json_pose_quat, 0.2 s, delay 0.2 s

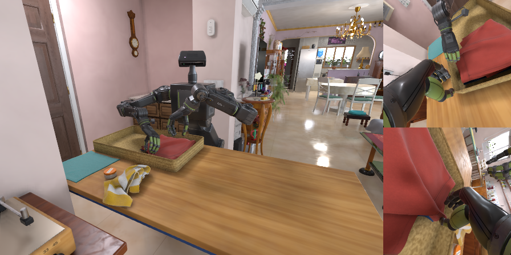R 496 -29 859, 42 -1 -91, 1 100 -1, 36, tips 15 21 124, 21 73 125, 4 72 125, -13 70 122, -28 74 109. L 496 158 989, 8 2 -100, -18 98 1, 28, tips 15 -25 124, 21 -69 125, 4 -68 126, -13 -69 122, -27 -71 109. Base. Camera 1241 603 1295, -85 -43 -31, -45 89 -1
{"right": {"position": [0.496, -0.029, 0.859], "rotation": [0.216, 0.002, 0.976, -0.003], "gripper": 0.036, "thumb": [0.015, 0.021, 0.124], "index": [0.021, 0.073, 0.125], "middle": [0.004, 0.072, 0.125], "ring": [-0.013, 0.070, 0.122], "little": [-0.028, 0.074, 0.109]}, "left": {"position": [0.496, 0.158, 0.989], "rotation": [0.039, -0.088, 0.995, 0.008], "gripper": 0.028, "thumb": [0.015, -0.025, 0.124], "index": [0.021, -0.069, 0.125], "middle": [0.004, -0.068, 0.126], "ring": [-0.013, -0.069, 0.122], "little": [-0.027, -0.071, 0.109]}, "base": [0.000, 0.000, 0.000]}

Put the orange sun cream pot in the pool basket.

{"right": {"position": [0.496, -0.034, 0.869], "rotation": [0.209, 0.008, 0.978, -0.003], "gripper": 0.035, "thumb": [0.015, 0.022, 0.124], "index": [0.021, 0.072, 0.125], "middle": [0.004, 0.073, 0.125], "ring": [-0.013, 0.072, 0.122], "little": [-0.028, 0.075, 0.109]}, "left": {"thumb": [0.014, -0.024, 0.125], "ring": [-0.012, -0.068, 0.122], "little": [-0.028, -0.070, 0.109]}}
